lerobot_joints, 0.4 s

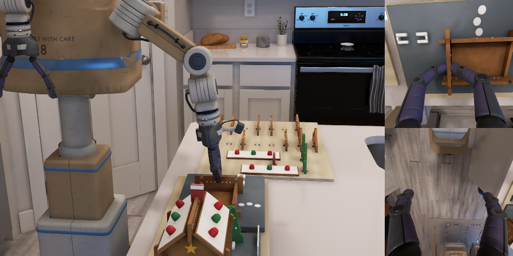R joints 127 -13 -105 79 -73 39 93, 347 7 290, 0 0 -100, 0 100 0, 126, tips 0 -74 146, 0 74 147. L joints 101 -2 124 97 47 7 -5, 349 509 76, -2 15 -99, 100 0 -2, 2, tips 0 10 145, 0 -9 146. Torso joints 651. Base. Camera 1588 616 604, -94 -13 -30, -13 99 -2
{"right_j1.pos": 126.6, "right_j2.pos": -12.9, "right_j3.pos": -105.5, "right_j4.pos": 78.9, "right_j5.pos": -73.3, "right_j6.pos": 39.2, "right_j7.pos": 92.7, "right_grip.pos": 100, "right_thumb_x.pos": 0.0, "right_thumb_y.pos": -74.4, "right_thumb_z.pos": 146.1, "right_index_x.pos": 0.0, "right_index_y.pos": 73.6, "right_index_z.pos": 146.7, "left_j1.pos": 100.6, "left_j2.pos": -2.0, "left_j3.pos": 123.8, "left_j4.pos": 96.7, "left_j5.pos": 46.7, "left_j6.pos": 6.9, "left_j7.pos": -4.6, "left_grip.pos": 2, "left_thumb_x.pos": 0.0, "left_thumb_y.pos": 9.7, "left_thumb_z.pos": 145.3, "left_index_x.pos": 0.0, "left_index_y.pos": -9.1, "left_index_z.pos": 145.8, "t1.pos": 650.9, "forward.pos": 0.0, "left.pos": 0.0, "turn_left.pos": 0.0}

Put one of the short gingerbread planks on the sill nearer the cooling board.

{"right_j1.pos": 126.6, "right_j2.pos": -12.9, "right_j3.pos": -105.5, "right_j4.pos": 78.8, "right_j5.pos": -73.3, "right_j6.pos": 39.3, "right_j7.pos": 92.7, "right_grip.pos": 100, "right_thumb_x.pos": 0.0, "right_thumb_y.pos": -74.4, "right_thumb_z.pos": 146.1, "right_index_x.pos": 0.0, "right_index_y.pos": 73.6, "right_index_z.pos": 146.8, "left_j1.pos": 100.6, "left_j2.pos": -2.0, "left_j3.pos": 123.8, "left_j4.pos": 96.7, "left_j5.pos": 46.7, "left_j6.pos": 6.9, "left_j7.pos": -4.6, "left_grip.pos": 15, "left_thumb_x.pos": 0.0, "left_thumb_y.pos": 19.5, "left_thumb_z.pos": 145.4, "left_index_x.pos": 0.0, "left_index_y.pos": -18.9, "left_index_z.pos": 146.1, "t1.pos": 650.9, "forward.pos": 0.0, "left.pos": 0.0, "turn_left.pos": 0.0}
